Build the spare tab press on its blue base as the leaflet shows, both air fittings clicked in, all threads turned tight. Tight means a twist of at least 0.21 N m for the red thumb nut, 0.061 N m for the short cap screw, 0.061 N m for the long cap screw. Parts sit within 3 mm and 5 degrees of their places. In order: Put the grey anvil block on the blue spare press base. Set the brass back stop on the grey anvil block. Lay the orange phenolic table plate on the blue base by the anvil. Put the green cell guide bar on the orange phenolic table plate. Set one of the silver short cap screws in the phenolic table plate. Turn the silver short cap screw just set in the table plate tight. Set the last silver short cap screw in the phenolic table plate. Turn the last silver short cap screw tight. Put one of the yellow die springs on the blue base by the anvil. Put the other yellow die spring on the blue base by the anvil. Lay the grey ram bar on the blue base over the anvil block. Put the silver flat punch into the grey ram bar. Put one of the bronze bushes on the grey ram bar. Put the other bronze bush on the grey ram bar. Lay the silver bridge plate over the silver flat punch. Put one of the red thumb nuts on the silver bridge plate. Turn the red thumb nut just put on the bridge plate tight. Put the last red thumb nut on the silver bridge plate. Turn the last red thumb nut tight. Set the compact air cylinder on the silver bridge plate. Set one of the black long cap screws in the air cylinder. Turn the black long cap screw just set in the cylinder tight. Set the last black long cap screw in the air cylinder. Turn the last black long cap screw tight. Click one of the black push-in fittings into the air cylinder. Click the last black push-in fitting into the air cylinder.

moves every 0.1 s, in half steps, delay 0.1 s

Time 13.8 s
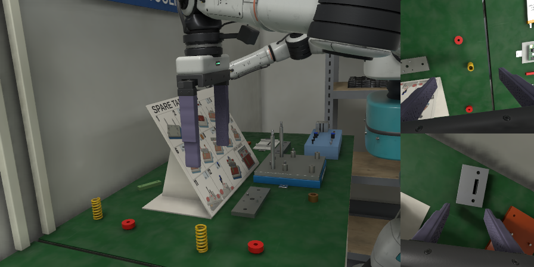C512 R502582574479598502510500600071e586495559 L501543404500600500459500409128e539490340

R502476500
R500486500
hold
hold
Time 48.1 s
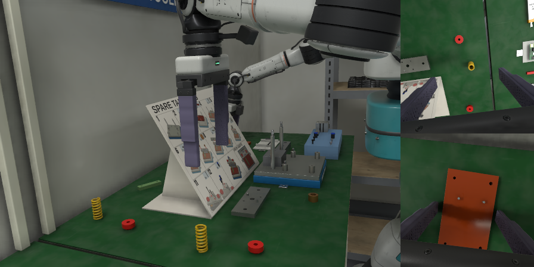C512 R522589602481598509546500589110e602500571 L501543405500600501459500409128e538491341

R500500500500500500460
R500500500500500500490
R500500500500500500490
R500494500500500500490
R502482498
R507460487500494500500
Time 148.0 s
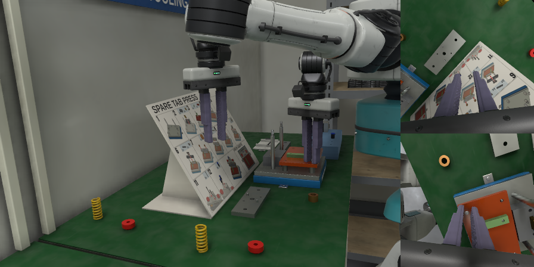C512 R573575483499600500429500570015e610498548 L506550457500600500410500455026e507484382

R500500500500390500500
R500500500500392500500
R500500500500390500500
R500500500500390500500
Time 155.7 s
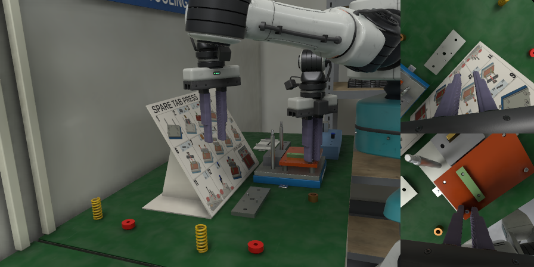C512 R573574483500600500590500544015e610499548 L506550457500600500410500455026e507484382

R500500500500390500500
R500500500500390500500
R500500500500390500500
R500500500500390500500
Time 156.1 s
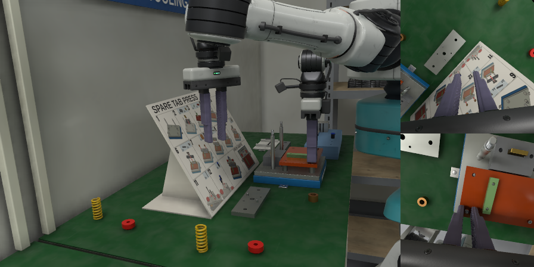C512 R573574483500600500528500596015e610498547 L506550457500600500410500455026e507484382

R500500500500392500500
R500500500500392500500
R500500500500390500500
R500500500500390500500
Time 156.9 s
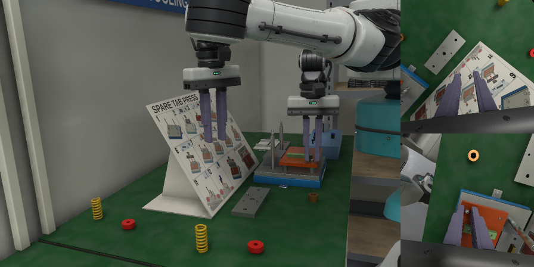C512 R573574482500600500402500519015e610496547 L506550457500600500410500455026e507484382

R500500500500390500500
R500500500500390500500
R500500500500392500500
R500500500500392500500
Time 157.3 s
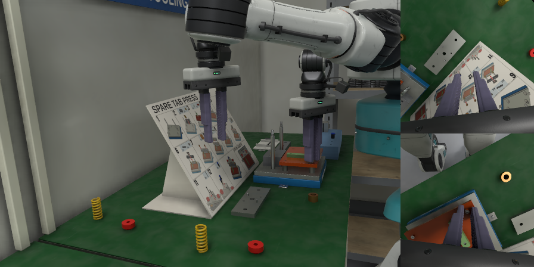C512 R573574483499600500419500441015e610496547 L506550457500600500410500455026e507484382

R500500500500390500500
R500498500502390500500
R500498500502390500500
R500500500500390500500
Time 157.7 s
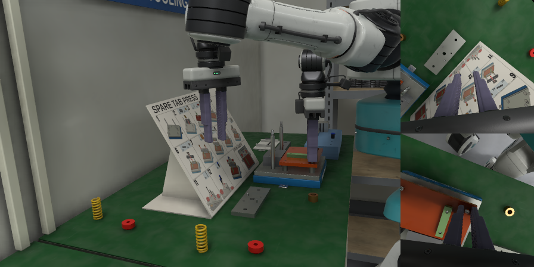C512 R573574483500600500489500401015e610495547 L506550457500600500410500455026e507484382

R500500500500392500500
R500500500500392500500
R500500500500418500500
R500500500500464500500
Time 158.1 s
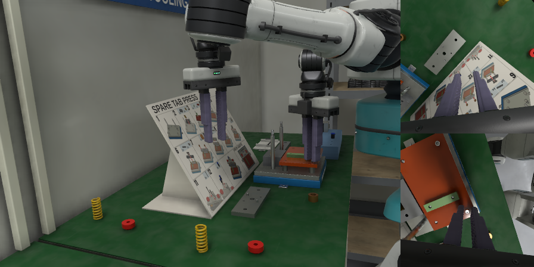C512 R573574482500600500566500425015e610495547 L506550457500600500410500455026e507484382

hold
hold
hold
hold
R500502500
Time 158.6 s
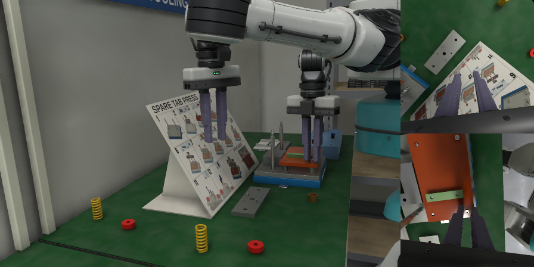C512 R573574482500600500577500436015e610495547 L506550457500600500410500455026e507484382

R500504500
hold
hold
R500500500500500500485
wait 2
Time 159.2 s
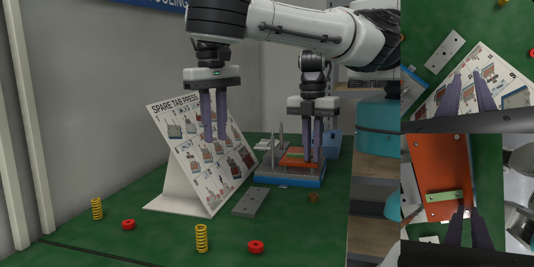C512 R573574482500600500577500436015e610495547 L506550457500600500410500455026e507484382

hold
R500500500
R500500500500528500500
R500500500500572500500
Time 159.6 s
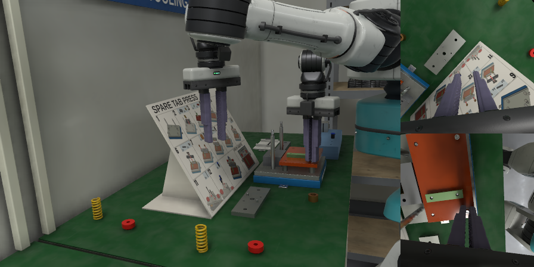C512 R573574483500600500577500436007e610495547 L506550457500600500410500455026e507484382

R500500500500600500500
R500500500500608498500
R500500500500610498500
R500500500500610500500
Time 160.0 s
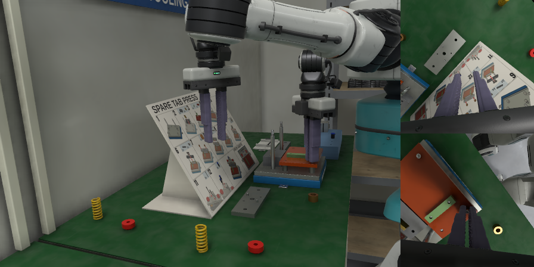C512 R573574483500600500521500402007e610496547 L506550457500600500410500455026e507484382

R500500500500608500500
R500500500500608500500
R500500500500610500500
R500500500500610500500
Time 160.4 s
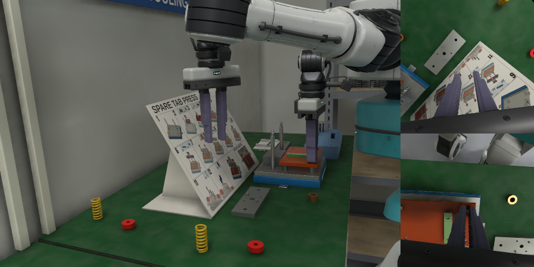C512 R573575483500600500442500418007e610496547 L506550457500600500410500455026e507484382

R500500500500608500500
R500500500500608500500
R500500500500610500500e500500502
R500500500500610500500
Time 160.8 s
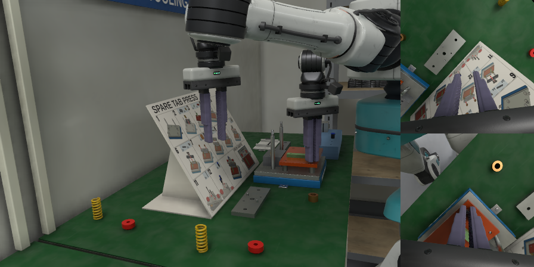C512 R573575483500600500401500487007e610497547 L506550457500600500410500455026e507484382

R500502500500610500500
R500502500500608500500
R500502500500608500500
R500502500498610500500
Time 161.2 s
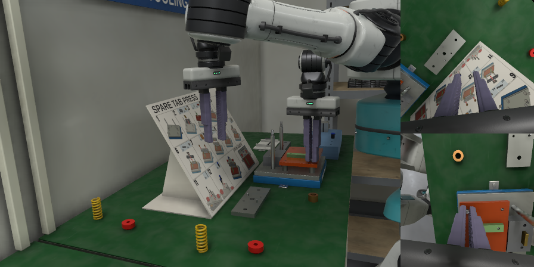C512 R573575483500600500424500564007e610498547 L506550457500600500410500455026e507484382

R500502500498610500500
R500502500500608500500e498496498
R500502500500608500500
R500502500500610500500
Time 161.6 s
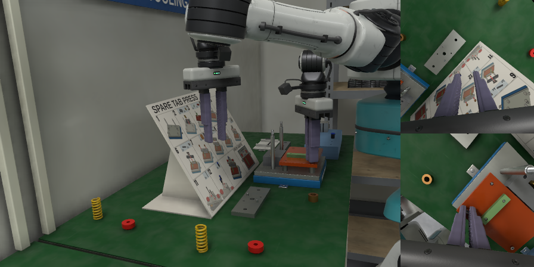C512 R573575483499600500496500600007e610498548 L506550457500600500410500455026e507485382

R500502500500610498500
R500502500500610498500
R500502500500608500500
R500502500500608500500
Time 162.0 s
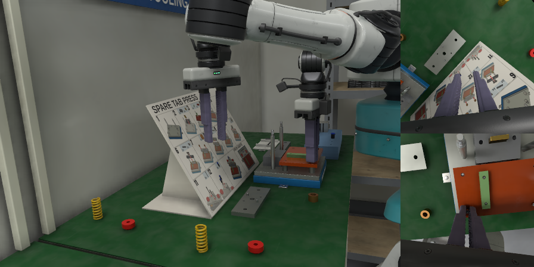C512 R573575483500600500571500570007e610499548 L506550457500600500410500455026e507485382

R500502500500610500500
R500502500500610500500
R500502500500580500500
R500502500500536500500
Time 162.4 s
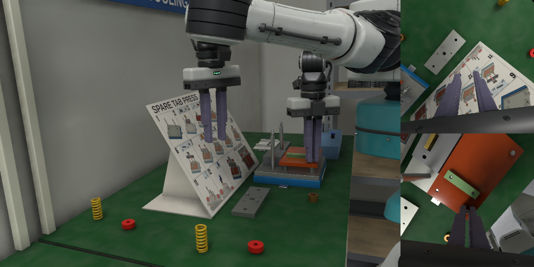C512 R573575483499600500600501496007e610500548 L506550457500600500410500455026e507485382

hold
hold
R500502500500498500510
R500502500500498500508
hold
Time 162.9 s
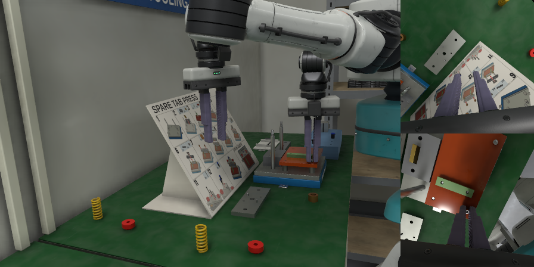C512 R573575483499600500598501480007e610501548 L506550457500600500410500455026e507485382

hold
hold
R500500500500500500500
R500500500500490500500
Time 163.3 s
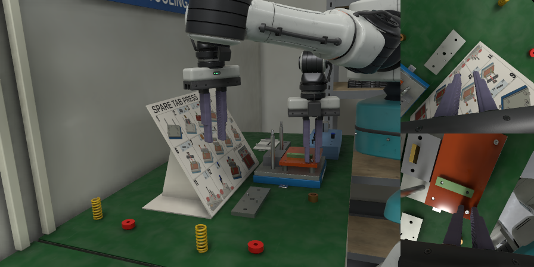C512 R573575483500600500598501480015e610501548 L506550457500600500410500455026e507485382

R500500500500450500500
R500500500500410500500
R500500500502394500500
R500500500502390500500
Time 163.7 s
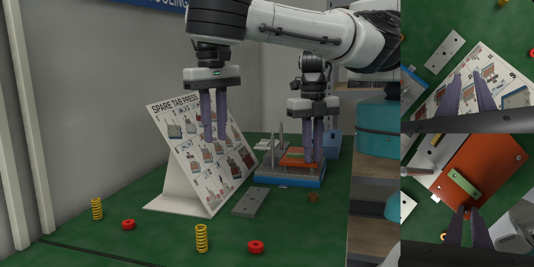C512 R573575483500600500597500526015e610500548 L506550457500600500410500455026e507485382

R500498500500390500500
R500498500500392500500
R500500500500392500500
R500500500500390500500
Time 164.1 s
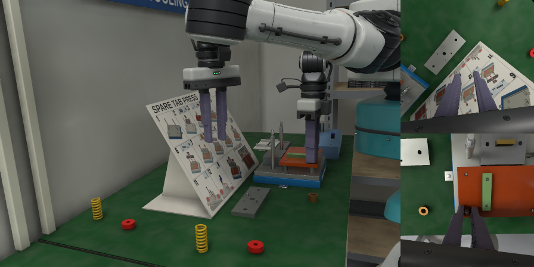C512 R573575483499600500547500588015e610499547 L506550457500600500410500455026e507485382

R498500500500390500500
R500500500500390500500
R500500500500390500500
R500500500502392500500
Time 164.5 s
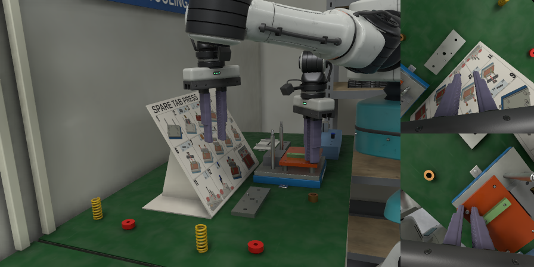C512 R573575482499600500466500594015e610498547 L506550457500600500410500455026e507485382

R500500500502392500500
R500500500500390500500
R500500502500390500500
R500500500500390500500
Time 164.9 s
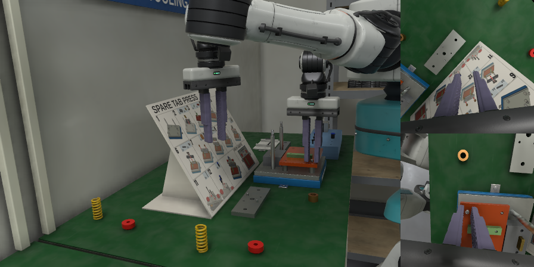C512 R573575483499600500408499538015e610497547 L506550457500600500410500455026e507485382

R500500500500392500500
R500500500500392500500
R500500500500390500500
R500500500500390498500
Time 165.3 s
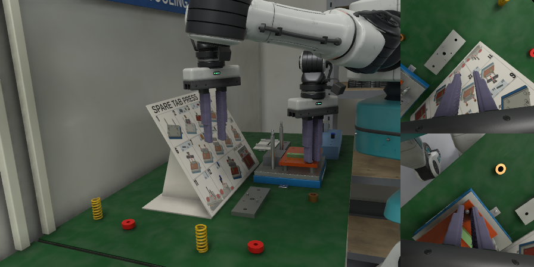C512 R573575483499600500409499458015e610496548 L506550457500600500410500455026e507485382

R500500500500390498500
R500500498500390500500
R500500500500392502500
R500500500500392500500
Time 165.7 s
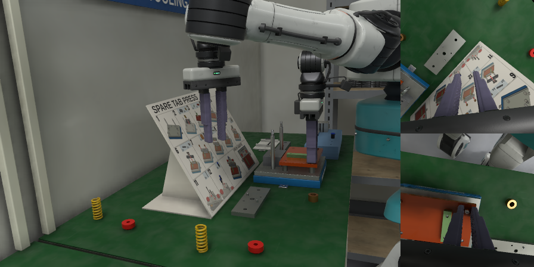C512 R573575482500600499470499405015e610496547 L506550457500600500410500455026e507485382

R500500500502390500500
R500500500500390500500
R500500500500390500500e500488500
R500500500500402500500
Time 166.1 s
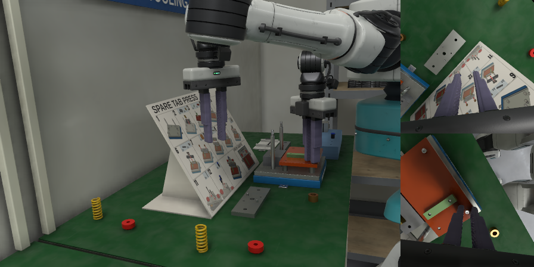C512 R573575482501600499550499413015e610496547 L506550457500600500410500455026e507485382

R500500500500442500500
R500500500500480500500
hold
hold
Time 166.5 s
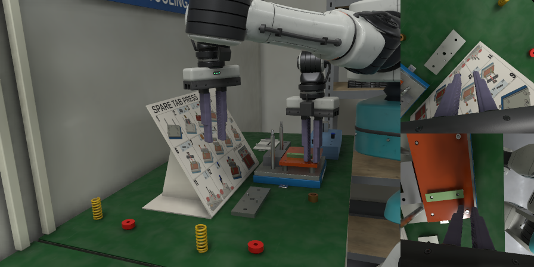C512 R573575482501600500578499437015e609495547 L506550457500600500410500455026e507485382

R500500500500502500485
hold
hold
hold
hold
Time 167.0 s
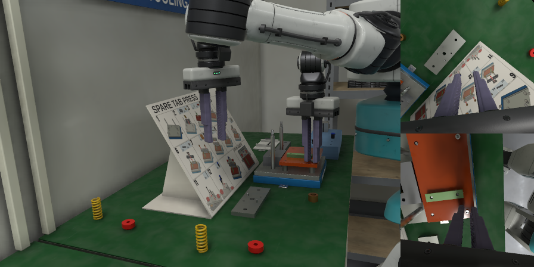C512 R573575482501600500577499437007e609495547 L506550457500600500410500455026e507485382

hold
R500500500500510500500
R500500500500550500500
R500500500502590500500
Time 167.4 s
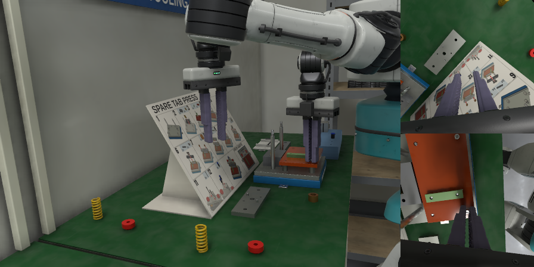C512 R573575482501600500575499434006e609495547 L506550457500600500410500455026e507485382

R500500500502606500500
R500500500500608500500
R500500500500610500500
R502500500500610500500
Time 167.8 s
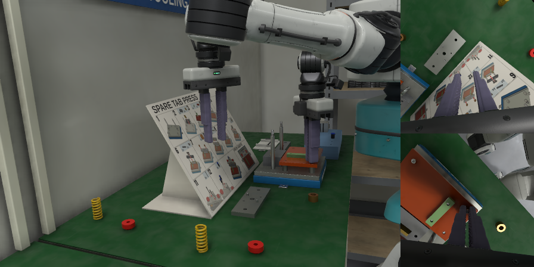C512 R573575483501600500511500401006e609495547 L506550457500600500410500455026e507485382

R502500500500610500500
R502500500500610500500
R500500500500610498500
R500500500500608498500
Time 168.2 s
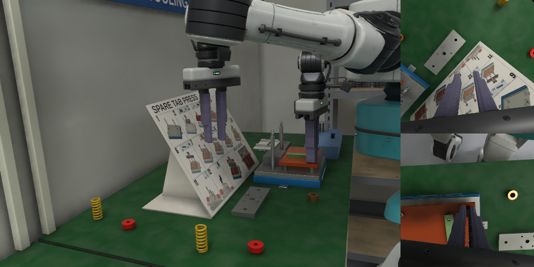C512 R573575483500600500434500425006e610495547 L506550457500600500410500455026e507485382

R500500500500608500500
R500502500502610500500
R500502500502610500500
R500502500500610500500
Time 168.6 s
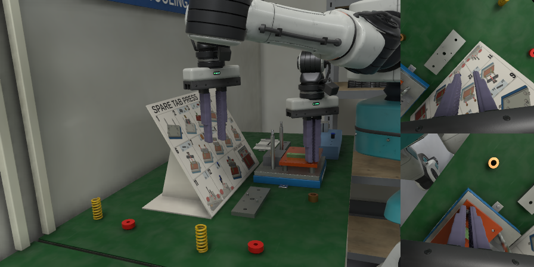C512 R573575483501600500400501498006e609495547 L506550457500600500410500455026e507485382

R500502500500610500500
R500502500500610500500
R500502500500610500500
R500502500500610500500
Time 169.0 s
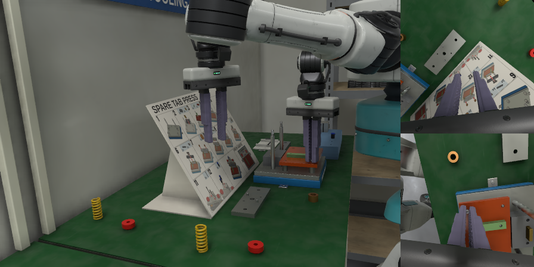C512 R573575483501600499431501573006e610496547 L506550457500600500410500455026e507485382

R500502500502608500500
R500502500502608500500
R500502500500610500500
R500502500500610500500
